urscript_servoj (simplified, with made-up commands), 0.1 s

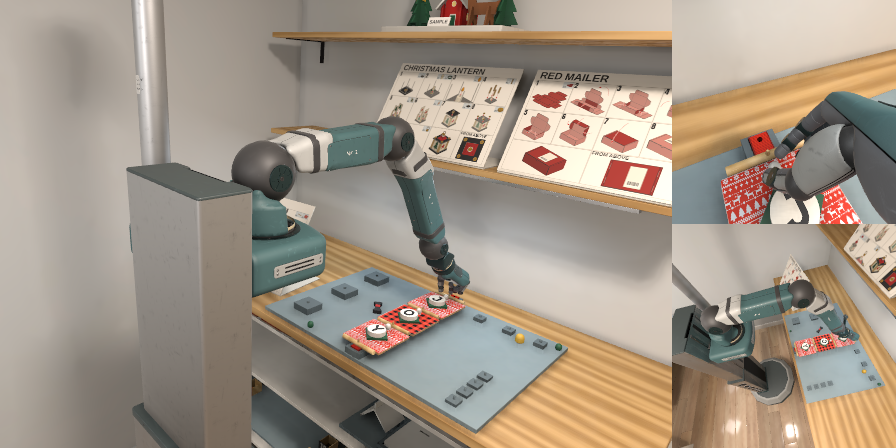R joints 3 77 75 -11 57, 746 -1 952, 28 49 -83, 68 -71 -18, 6, tips 15 32 124, 15 62 125, 7 44 74. Torso joints 905. Base. Camera -484 -718 1582, 68 66 -30, 71 -70 5
servoj([0.0548, 1.3363, 1.3080, -0.1965, 0.9886])
rq_move(239)
set_thumb([0.015, 0.032, 0.124])
set_index([0.015, 0.062, 0.125])
set_middle([0.007, 0.044, 0.074])
set_torso([0.905])
set_base([0.000, 0.000, 0.0000])

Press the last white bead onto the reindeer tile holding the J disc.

servoj([0.0552, 1.3702, 1.3466, -0.3778, 1.1402])
rq_move(234)
set_thumb([0.015, 0.031, 0.124])
set_index([0.015, 0.063, 0.125])
set_middle([0.006, 0.044, 0.074])
